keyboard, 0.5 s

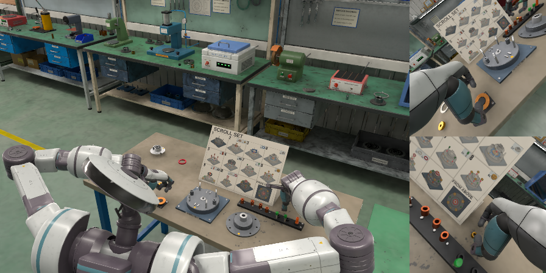R 372 1073 1229, 0 100 1, 28 -1 96, 13, tips 24 35 133, 26 81 135, 8 54 93. L -212 1050 1275, 2 100 3, -74 4 -68, 28, tips 24 -25 134, 25 -91 135, 8 -54 93. Base. Camera 1104, 0 50 87, 100 0 0

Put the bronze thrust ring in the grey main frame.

R> f5 w1 x1 thumb 0 3 1 index 0 1 1 middle -1 0 0 L> f4 s1
